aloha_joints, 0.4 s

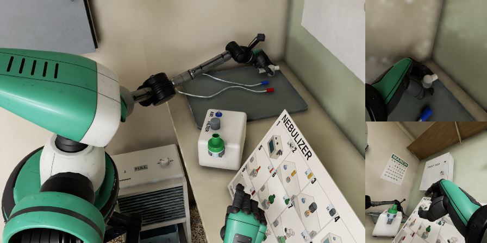R joints 21 41 4 120 140 -50 -47, 444 -127 223, 7 96 -26, 31 23 92, 29, tips 15 17 124, 15 77 125, 6 44 74, -10 40 66, -21 39 60. L joints 64 51 -13 46 27 -49 75, 676 691 36, 67 -9 -74, -13 -99 0, 28, tips 15 -17 125, 15 -77 125, 6 -44 74, -10 -40 66, -21 -39 59. Torso joints 173. Base. Camera 378 -636 867, -5 77 -64, 100 1 -7
[1.116, 0.886, -0.225, 0.797, 0.464, -0.855, 1.304, 0.30, 0.015, -0.017, 0.125, 0.015, -0.077, 0.125, 0.006, -0.044, 0.074, -0.010, -0.040, 0.066, -0.021, -0.039, 0.059, 0.366, 0.723, 0.071, 2.092, 2.445, -0.878, -0.813, 0.30, 0.015, 0.017, 0.124, 0.015, 0.077, 0.125, 0.006, 0.044, 0.074, -0.010, 0.040, 0.066, -0.021, 0.039, 0.060, 0.173, 0.000, 0.000, 0.000]

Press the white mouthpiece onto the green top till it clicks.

[1.116, 0.886, -0.225, 0.798, 0.462, -0.856, 1.305, 0.20, 0.015, -0.024, 0.125, 0.015, -0.071, 0.125, 0.006, -0.044, 0.074, -0.010, -0.040, 0.066, -0.021, -0.039, 0.059, 0.366, 0.723, 0.071, 2.092, 2.445, -0.878, -0.813, 0.30, 0.015, 0.016, 0.124, 0.015, 0.076, 0.125, 0.006, 0.044, 0.075, -0.010, 0.041, 0.066, -0.021, 0.039, 0.060, 0.173, 0.000, 0.000, 0.000]
